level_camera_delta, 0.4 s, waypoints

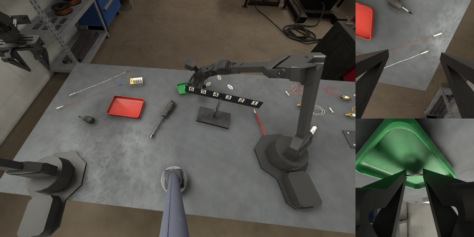R 54 631 585, -59 79 20, -36 -2 -93, 21. L -517 378 446, -1 100 1, -99 -1 -11, 66. Camera 652, 0 86 51, 100 0 0

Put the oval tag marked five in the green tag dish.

R500501499500500500515 L500500500
